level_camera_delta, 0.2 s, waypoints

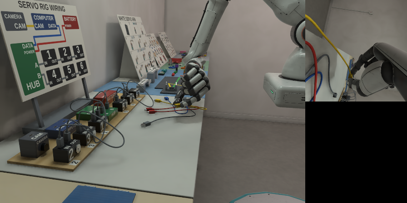R 103 269 940, -67 46 -59, 58 -17 -79, 0, tips 27 50 176, 31 83 177, 8 53 98, -14 52 85, -30 52 79. Base. Camera 344, 0 28 96, 100 -1 0

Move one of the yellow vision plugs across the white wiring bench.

R505505481503483501500t501504499i500496499r500499501l501500500 B500500500
